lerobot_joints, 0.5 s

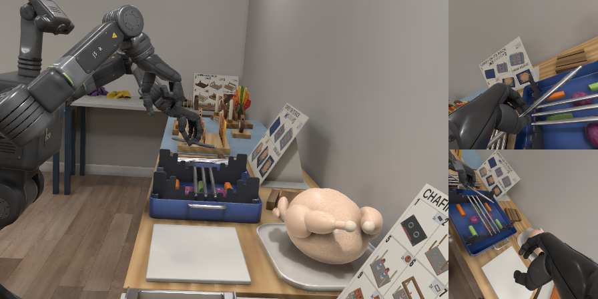R joints 112 67 -63 107 98 -93 19, 422 -293 1182, 0 0 -100, 90 43 0, 32, tips 15 23 124, 23 71 125, 7 70 126, -10 40 66, -21 39 60. L joints 127 38 -118 121 59 -79 109, 510 165 1018, 22 0 -97, -91 -37 -21, 7, tips 16 -36 124, 20 -58 125, 4 -58 125, -12 -56 121, -28 -55 109. Torso joints 255. Base. Camera 488 -1456 1349, 8 97 -21, 99 -6 8
{"right_j1.pos": 111.8, "right_j2.pos": 66.6, "right_j3.pos": -62.9, "right_j4.pos": 106.7, "right_j5.pos": 98.4, "right_j6.pos": -93.5, "right_j7.pos": 19.1, "right_grip.pos": 34, "right_thumb_x.pos": 14.6, "right_thumb_y.pos": 23.2, "right_thumb_z.pos": 124.1, "right_index_x.pos": 23.3, "right_index_y.pos": 70.7, "right_index_z.pos": 125.2, "right_middle_x.pos": 6.6, "right_middle_y.pos": 70.5, "right_middle_z.pos": 125.5, "right_ring_x.pos": -9.9, "right_ring_y.pos": 40.2, "right_ring_z.pos": 65.8, "right_little_x.pos": -21.3, "right_little_y.pos": 39.4, "right_little_z.pos": 59.5, "left_j1.pos": 127.0, "left_j2.pos": 38.4, "left_j3.pos": -118.0, "left_j4.pos": 120.5, "left_j5.pos": 58.6, "left_j6.pos": -78.7, "left_j7.pos": 109.4, "left_grip.pos": 7, "left_thumb_x.pos": 15.6, "left_thumb_y.pos": -35.9, "left_thumb_z.pos": 124.3, "left_index_x.pos": 20.4, "left_index_y.pos": -58.3, "left_index_z.pos": 125.2, "left_middle_x.pos": 4.2, "left_middle_y.pos": -57.5, "left_middle_z.pos": 124.9, "left_ring_x.pos": -12.0, "left_ring_y.pos": -55.7, "left_ring_z.pos": 121.5, "left_little_x.pos": -27.6, "left_little_y.pos": -54.7, "left_little_z.pos": 109.3, "t1.pos": 254.8, "forward.pos": 0.0, "left.pos": 0.0, "turn_left.pos": 0.0}

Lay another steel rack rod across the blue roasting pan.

{"right_j1.pos": 111.8, "right_j2.pos": 66.6, "right_j3.pos": -62.9, "right_j4.pos": 106.7, "right_j5.pos": 98.4, "right_j6.pos": -93.5, "right_j7.pos": 19.1, "right_grip.pos": 34, "right_thumb_x.pos": 14.7, "right_thumb_y.pos": 23.8, "right_thumb_z.pos": 124.1, "right_index_x.pos": 23.3, "right_index_y.pos": 70.6, "right_index_z.pos": 125.2, "right_middle_x.pos": 6.5, "right_middle_y.pos": 69.8, "right_middle_z.pos": 125.6, "right_ring_x.pos": -9.9, "right_ring_y.pos": 40.2, "right_ring_z.pos": 65.8, "right_little_x.pos": -21.1, "right_little_y.pos": 39.5, "right_little_z.pos": 59.5, "left_j1.pos": 124.8, "left_j2.pos": 28.0, "left_j3.pos": -116.7, "left_j4.pos": 122.7, "left_j5.pos": 49.0, "left_j6.pos": -75.1, "left_j7.pos": 106.8, "left_grip.pos": 0, "left_thumb_x.pos": 14.6, "left_thumb_y.pos": -49.9, "left_thumb_z.pos": 120.3, "left_index_x.pos": 20.2, "left_index_y.pos": -50.5, "left_index_z.pos": 122.5, "left_middle_x.pos": 4.4, "left_middle_y.pos": -54.0, "left_middle_z.pos": 123.4, "left_ring_x.pos": -11.7, "left_ring_y.pos": -53.6, "left_ring_z.pos": 120.7, "left_little_x.pos": -27.9, "left_little_y.pos": -54.2, "left_little_z.pos": 109.3, "t1.pos": 254.5, "forward.pos": -0.2, "left.pos": 0.0, "turn_left.pos": 0.0}
